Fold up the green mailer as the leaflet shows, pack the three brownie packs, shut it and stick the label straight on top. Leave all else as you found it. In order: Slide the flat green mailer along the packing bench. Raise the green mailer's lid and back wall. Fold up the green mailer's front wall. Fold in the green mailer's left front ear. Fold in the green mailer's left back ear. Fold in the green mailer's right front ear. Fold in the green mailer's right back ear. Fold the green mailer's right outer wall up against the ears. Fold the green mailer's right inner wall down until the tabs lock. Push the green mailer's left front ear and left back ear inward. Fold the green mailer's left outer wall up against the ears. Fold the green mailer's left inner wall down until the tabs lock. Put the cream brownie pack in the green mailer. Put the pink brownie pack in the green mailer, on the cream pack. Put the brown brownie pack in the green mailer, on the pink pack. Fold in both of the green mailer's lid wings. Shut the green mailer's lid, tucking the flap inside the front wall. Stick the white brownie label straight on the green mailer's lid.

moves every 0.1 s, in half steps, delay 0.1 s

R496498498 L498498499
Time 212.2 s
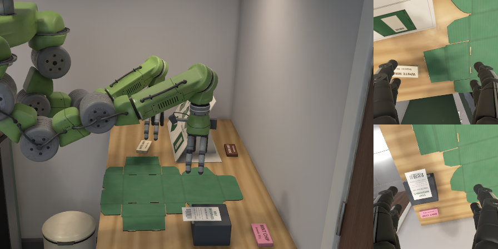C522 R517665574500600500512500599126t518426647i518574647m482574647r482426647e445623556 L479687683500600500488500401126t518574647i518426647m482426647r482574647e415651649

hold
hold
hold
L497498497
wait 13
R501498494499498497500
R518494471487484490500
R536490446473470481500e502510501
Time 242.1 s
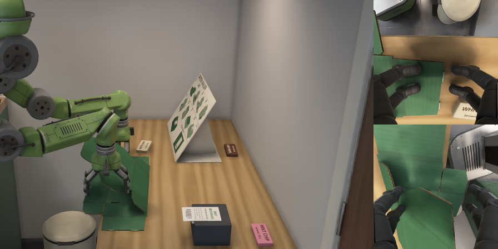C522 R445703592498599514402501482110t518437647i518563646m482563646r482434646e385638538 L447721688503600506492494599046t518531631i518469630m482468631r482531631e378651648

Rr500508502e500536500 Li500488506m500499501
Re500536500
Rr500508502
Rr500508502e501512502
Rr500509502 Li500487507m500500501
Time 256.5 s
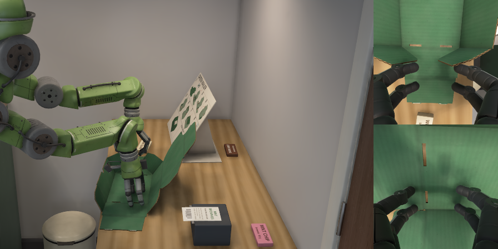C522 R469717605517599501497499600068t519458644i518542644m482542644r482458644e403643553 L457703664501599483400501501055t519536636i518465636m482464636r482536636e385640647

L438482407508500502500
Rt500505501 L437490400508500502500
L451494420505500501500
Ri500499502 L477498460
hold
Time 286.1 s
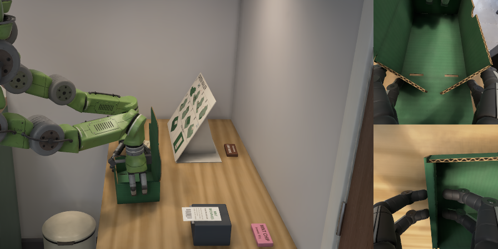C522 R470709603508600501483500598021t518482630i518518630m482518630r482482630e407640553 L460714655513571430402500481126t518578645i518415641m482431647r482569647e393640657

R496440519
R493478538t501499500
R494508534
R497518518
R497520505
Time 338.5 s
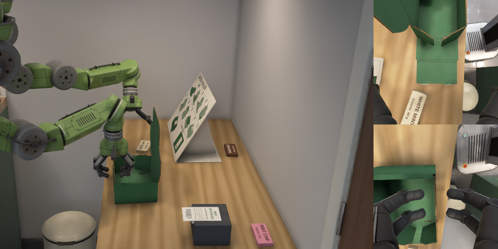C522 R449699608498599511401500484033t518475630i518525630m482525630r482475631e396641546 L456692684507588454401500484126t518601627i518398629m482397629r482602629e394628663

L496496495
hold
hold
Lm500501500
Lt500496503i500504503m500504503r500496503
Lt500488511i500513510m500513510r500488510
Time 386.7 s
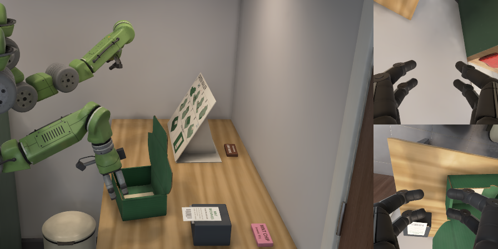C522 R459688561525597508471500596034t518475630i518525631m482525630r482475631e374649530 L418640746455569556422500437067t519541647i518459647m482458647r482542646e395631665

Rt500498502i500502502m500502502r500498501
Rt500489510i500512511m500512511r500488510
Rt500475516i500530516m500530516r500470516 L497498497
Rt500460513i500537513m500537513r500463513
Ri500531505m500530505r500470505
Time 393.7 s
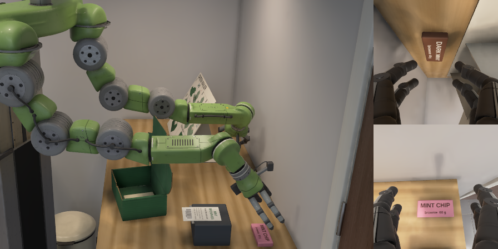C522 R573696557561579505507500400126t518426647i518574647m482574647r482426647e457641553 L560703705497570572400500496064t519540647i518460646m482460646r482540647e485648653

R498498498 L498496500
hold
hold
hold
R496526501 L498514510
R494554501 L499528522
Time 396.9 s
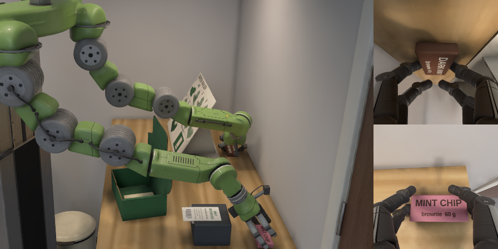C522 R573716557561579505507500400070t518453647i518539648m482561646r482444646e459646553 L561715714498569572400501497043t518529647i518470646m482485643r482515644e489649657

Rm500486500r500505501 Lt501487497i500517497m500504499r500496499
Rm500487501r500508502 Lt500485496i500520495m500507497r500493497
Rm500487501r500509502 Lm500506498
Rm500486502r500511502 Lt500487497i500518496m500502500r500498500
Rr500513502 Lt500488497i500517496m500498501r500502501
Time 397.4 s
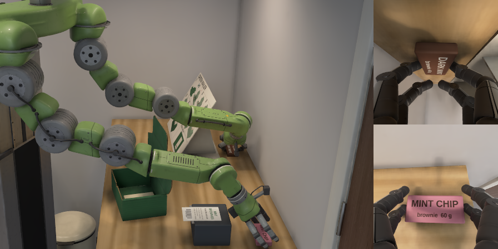C522 R573716557561579505507500400090t518447647i518553646m482556644r482439645e459646553 L561715714498569572400501497042t518529647i518470647m482489642r482512642e489649657

Rm500486502r500515502 Lt500489498i500515497m500496502r500504502
Rm500485502r500516502 Lt500490498i500513497m500495501r500505501
Rr500517502 Lt500491498m500496501r500504501
Rm500484502r500518502 Li500512498m500497501r500503501
R498502500m500483502r500520502 Li500513498
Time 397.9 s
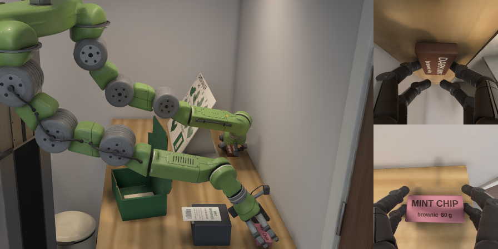C522 R572716557561579504507500400090t518447647i518553646m482556646r482440646e459646553 L561715714498569572400501497043t518529647i518470647m482483644r482517644e489649657

Rr500521501 Lt500489498i500515497m500502500r500498500
Rm500482501r500522501 Lt500489497m500502499
Rm500481501r500523501 Lr500498499
Rm500480501r500524501 Lt500490498i499514497m500499500r500501500
R498500500r500525501 L496498499t500491498i499513498m500498501
R498490500m500479501r500526500 L497488497r500502501
R498476500m500478501r500527500 L497474493
R498458498m500477501r500528500 L498460489t500492498i499511497m500498500r500503500
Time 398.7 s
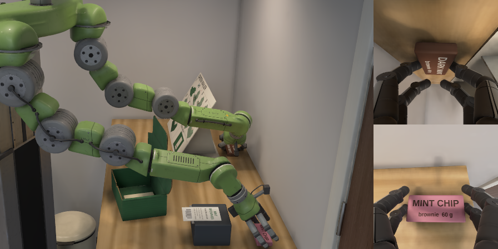C522 R573715557561579504507500400090t518447647i518553646m482557646r482442646e459646554 L561714714498570572400500497043t518529647i518470647m482484645r482516644e488649657

R494448499m500476501r500528500 L496452483t500494499i499509498m500495501r500505501
R490432498m500475501r500529500 L496438470i499509498r500504501
R488420497m500473500 L496424462t500493498i499511497m500499500r500501500
R479416495m500472500r500529499 L497416467t500491498i499513497m500503499r500497499
R467422492m500471500r500530499 L499412475t500489497i499516496m500506498r500494498
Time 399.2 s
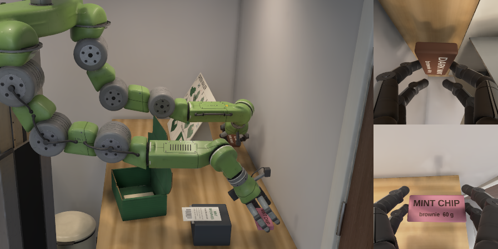C522 R571698557562579504507500400090t518447647i518553646m482558646r482443646e456643553 L561699707498570572400501497043t518529647i518470647m482480645r482520645e485648654

R449432490m500470499 L498410483t500487496i499519495m500508497r500492497
R433444487500498502500m500469499r500531499e448514494 L497408485t500486496i499520494m500508497r500492497e510476494
R421464486500494502500m500468499r500532499 L497408487i499519495m500504499r500496499
R415478485500492500500m500468498 L497408487t500488497i499518495m500500501r500500501
R411486484500490500500m500467498r500533498 L498406489t500489498i499516496m500497502r500503502
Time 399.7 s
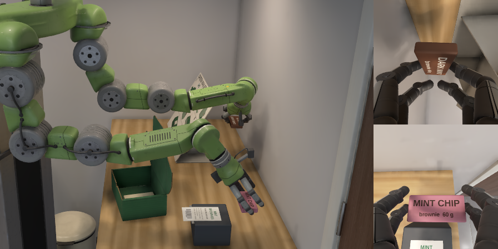C522 R555684554561579506510500401090t518447647i518553646m482558646r482443646e442646552 L561676703498570572400501497042t518528647i518470647m482489642r482511642e485642652

R409490483500488502500m500466498r500534498 L497408493t500490498i499515497m500496502r500504502
R409492483502488502500m500465498r500535498 L497408495t500491498i499513497m500495501r500504501
R409494483502488502500m500464497 L497410495t501492498i499511498m500495501r500505501
R409494483500488502500r500536498 L493412494t501493498i499510498m500495501r500505501
R409494484500488502500m500463497 L485418495i499511498m500498501r500503501
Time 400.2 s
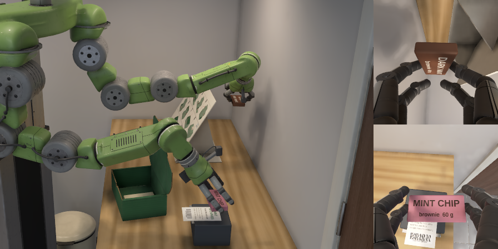C522 R532682550561579512520500402090t518447647i518553646m482558646r482443646e421651550 L561652701498569572400500497043t519529647i518470647m482483644r482517644e488631651

R409494483500488500500m500462496r500537497 L466432494t500491498i499514497m500501500r500499500
R413494484500490500500r500538497 L452448493t499488497i499517495m500506498r500494498
R443496491502494502500m500461497r500539497 L462472495i499518495m500506498
Li499517495
Rm500460496r500540496 L498500498t500489497i499516496m500501500r500499500
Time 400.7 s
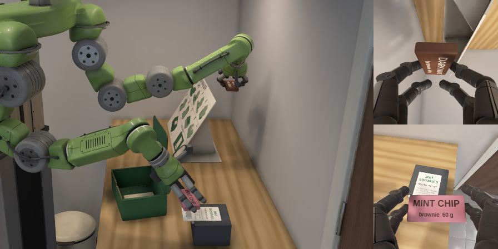C522 R513680548560578517528500404090t518447647i518553646m482558646r482443646e403652551 L553639700499569572400501497042t518529647i518470647m482486643r482514643e484627650

Rm500459496r500541496 Li499515497m500498501r500502501
Lt500490498i499514497m500497501r500503501
Rm500458496r500542496 Lt500491498i499513497m500497501r500503501
R492496498m500457496 L492496500t500492498i499512497m500497500
R492496498r500543496 L492496498i499512497m500498500r500502500
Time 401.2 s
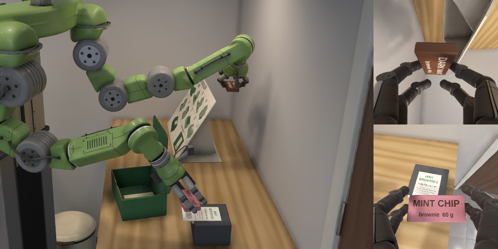C522 R514681547559579517528500404090t518447647i518553646m482558646r482443646e403651551 L554639700498569572400500497043t518529647i518470647m482484644r482516644e485627650

Rm500456496 L494496499t500491498i499513497r500501500
Lt500489497i499515496m500502499r500498499
Rm500455495r500544495 Li499517496m500504499r500496499
Lt500488497i499517495
Li499517496
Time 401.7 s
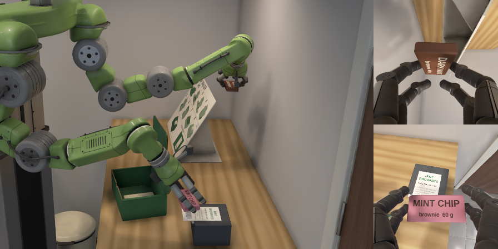C522 R513680547559579517528500404090t518447647i518553646m482558646r482443646e403651551 L553639700498569572400500497043t518529647i518470647m482485643r482515644e484627650

Lt500489498i499516496
Lt500490498i499515497m500499501r500501501 B500499501
Lt500491498i499514497m500497501r500503501 B499497502
Li499512497m500496501r500504501 B499496503
Lt500493498i499511497m500496501r500504501 B499495503
Li499511498m500496501r500504501 B498494504
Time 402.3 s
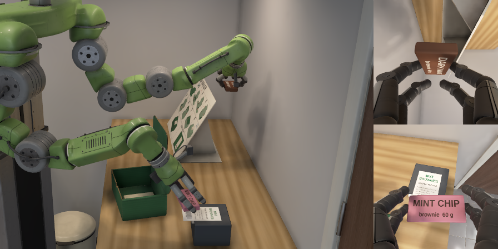C522 R513680547559579517528500404090t518447647i518553646m482558646r482443646e403651550 L552639700497569572400500496043t518529647i518470647m482484644r482516644e483627650

Lt500492498i499513497m500499500r500501500 B497492504
Lt500489497i499516496m500504498r500496498 B497491505
Lt500487497i499518495m500507498r500493498 B498491506
Li499519495 B498491506
Li499519495 B497490506
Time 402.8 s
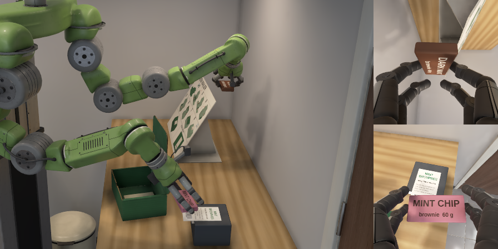C522 R511680546558579518530500405090t518447647i518553646m482558646r482443646e401651547 L548639700496569572400500495043t518529647i518470647m482485643r482515643e480627648

Lt500488497i499517496m500500501r500501500 B497490507
Lt500490498i499515497m500497501r500503501 B497490507
Lt500491498i499513497m500496501r500504501 B497490506
Lt500492498i499512497m500495501r500505501 B497490506
Lt500493498i499511497m500496501r500504501 B498490506
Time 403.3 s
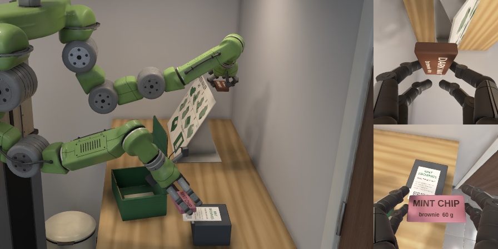C522 R510680544558579520532500405090t518447647i518553646m482558646r482443646e400651543 L543639699495569572400500492043t518529647i518470647m482486644r482514643e476627646

Lt500492498i499513497m500498500r500502500 B498491506
Lt500489497i499516496m500503499r500497499 B498492505
Lt500487497i499519495m500506498r500494498 B498494504
Lt500486497i499520495m500507498r500493498 B498495503
Li499519495m500504499r500496499 B498496503
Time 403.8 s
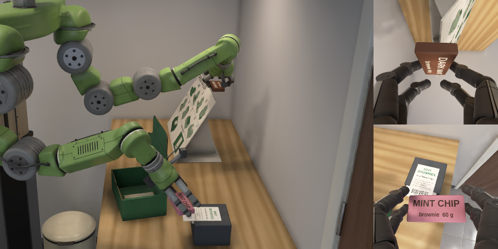C522 R509680542558579521534500406090t518447647i518553646m482558646r482443646e398651539 L538639698493569572400500490043t518529647i518470647m482485644r482515643e473627644

Lt500488497i499518495m500501500r500499500 B499496502
Lt500490497i499515496m500496501r500504501
Lt500493498i499511497m500493502r500507502
Li499510498m500492502r500508502 B500499501
Li499512497m500496501r500504501 B499498502
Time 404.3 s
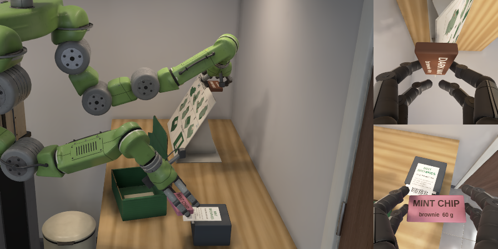C522 R508680542558579521534500406090t518447647i518553646m482558646r482443646e398651538 L537639697493569572401500490043t518529647i518470647m482485644r482515643e472627643

L496498499t500489497i499516496m500503499r500497499 B499496503
Lt500485496i499521494m500509497r500491497 B498495503
Li499522494m500510497r500490497 B498493504
Li499521494m500505498r500495498 B498492505
Lt500487497i499519495m500500501r500500501 B498491505
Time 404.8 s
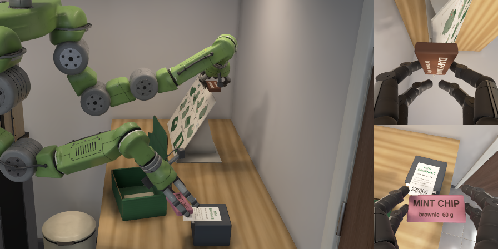C522 R507680542557579522535500406090t518447647i518553646m482558646r482443646e397651536 L535639697492569572401500489042t518529647i518470646m482489642r482511642e470627642

Lt500489497i499516496m500495502r500505502 B497491505
Lt500491498i499514497m500494502r500506502 B497491506
Lt500492498i499512497m500494501r500506502 B497490507
Li498512497m500495501 B497490507
Lt500491498i498514497m500499500r500501500 B497490506
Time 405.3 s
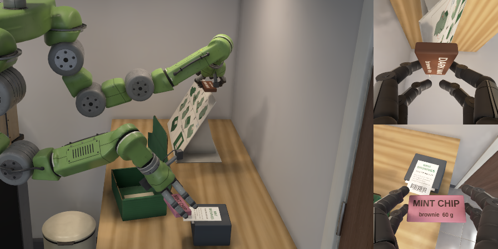C522 R506680540557579523537500407090t518447647i518553646m482558646r482443646e396651532 L530639696490569571401500487043t518529647i518470647m482485644r482515644e466627639

Lt500488497i498517496m500503499r500497499 B498490506
Lt500487497i498518496m500505499r500495499 B498490506
Li498519495r500496499 B497491506
Lt500488497i498518495r500498499 B497492505
Lt500490497i498516496m500498500r500502500 B498493504
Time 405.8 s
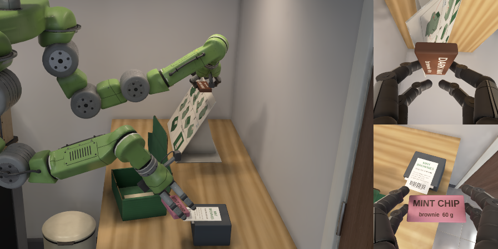C522 R504680538556579524539500408090t518447647i518553646m482558646r482443646e395651528 L525639694489569571401500484042t518529647i518470647m482487643r482513643e463627636

Lt500491498i498514497m500496501r500504501 B499494504
Lt500492498i498513497m500495501r500505501 B499496503
Lt500491498i498514497m500498501r500502501 B499497502
Lt500489498i498516496m500501500r500499500
Lt500488497i498518496m500504499r500496499
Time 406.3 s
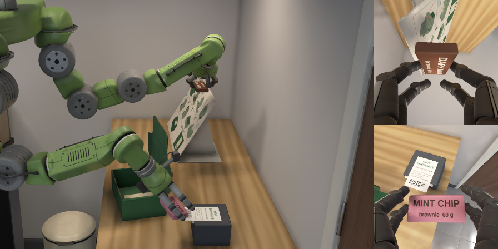C522 R504680537556579525541500409090t518447647i518553646m482558646r482443646e394651525 L522639694488569571401500483043t518529647i518470647m482483644r482516644e461627635

Li498517496 B500499501
Lt500489497i498516496m500501500r500499500 B499497502
Lt500490498i498515497m500498501r500502501 B499496503
Lt500491498i498513497m500497501r500504501 B498495503
Lt500492498i498512497m500496501r500504501 B498494504
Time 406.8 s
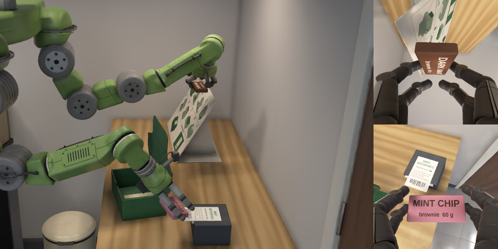C522 R503680537556579525541500409090t518447647i518553646m482558646r482443646e394651524 L521639694488569571402500483043t518529647i518470647m482486644r482514643e460627634

Li498511498m500496501r500504501 B498492504
Li498512497m500498500r500502500 B498491505
Lt500490498i498514497m500501500r500499500 B497491506
Lt500489497i498516496m500504499r500496499 B497491506
Li498517496m500504499 B497490506
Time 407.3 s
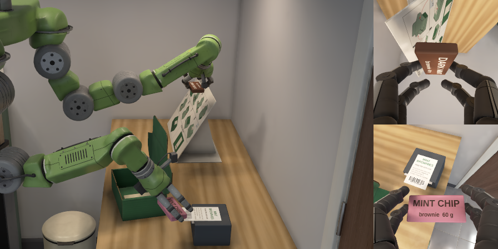C522 R502680535555579526542500409090t518447647i518553646m482558646r482443646e393651521 L518639692487569571402500481043t518529647i518470647m482482644r482518644e457627632

Li498516496 B497490507
Lt500490498i498515496m500500499r500499500 B497490507
Lt500491498i498514497m500498501r500501501 B498490506
Li498513497m500497501r500502501 B498490506
Lt500492498i498513497r500503500 B497491506
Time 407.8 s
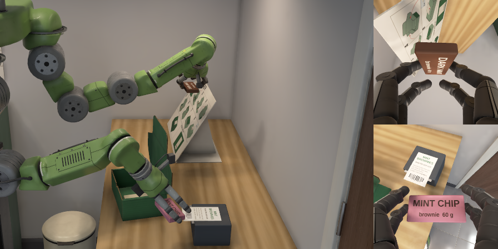C522 R501680533555579528545500411090t518447647i518553646m482558646r482443646e392651517 L512639691485569570402500479043t518529647i518470647m482485643r482515644e453627629

Li498512497m500498500r500503500 B497491505
Li498512497r500502500 B498492505
Lt500490498i498515497m500502500r500498500 B498494504
Lt500489497i498517496m500504499r500496499 B498495503
Lt500488497i498518496m500504499r500495499 B499496502
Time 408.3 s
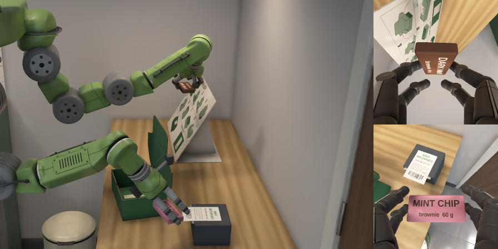C522 R499680531554579529547500411090t518447647i518553646m482558646r482443646e391651513 L508639689483569570403500477043t518529647i518470647m482483644r482518644e450627627

Lt500489497i498516496m500502499r500498499 B500497502
Lt500490498i498514497m500499501r500501501
Lt500491498i498513497m500497501r500503501 B499499501
Lt500492498i498512497m500496501r500504501 B499498501
Li498511498m500496501r500504501 B499498502
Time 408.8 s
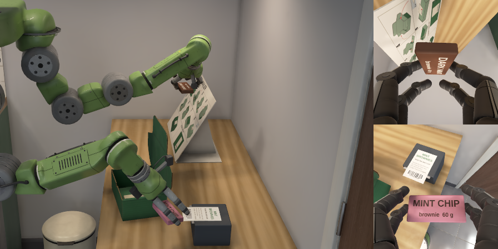C522 R499680531554579529547500412090t518447647i518553646m482558646r482443646e391651512 L507639689483569570403500476043t518529647i518470647m482485644r482515644e449627626

Li498511498
Lt500490498i498514497m500501500r500499500 B498500502
Li498516496m500504499r500496499 B497500503
Lt500489498i498516496 B495500505
Lt500490498i498515496m500502499r500498499 B494500507
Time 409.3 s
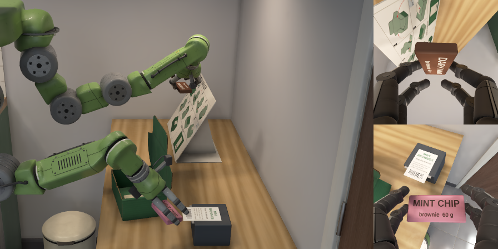C522 R499680531554579529548500412090t518447647i518553646m482558646r482443646e390651511 L505639689482569570403500475043t518529647i518470647m482483645r482517645e448627626

Lt500491498i498514497m500499500r500501500 B492499509
Lt500493498i498512497m500497501r500504501 B491499510
Li498510497m500495501r500505501 B490500510
Lt500494498i498510498 B490500511
Lt500492498i498512497m500499500r500501500 B490500511
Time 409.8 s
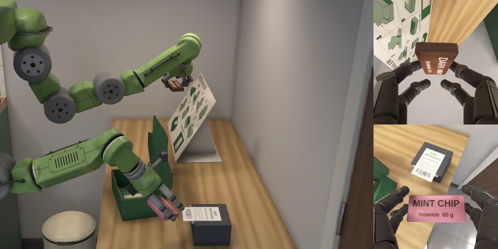C522 R496680536553579531550500413090t518447647i518553646m482558646r482443646e387651513 L497639693480569569404500473043t518529647i518470647m482483644r482517644e442627629

Lt500488497i498517496m500506498r500494498 B490499511
Lt500485496i498521494m500511496r500489496 B490499511
Lt500484496i498522494 B490500511
Lt500485496i498521494m500504499r500495499 B491500509
Lt500487497i498519495m500499501r500501501 B492500508
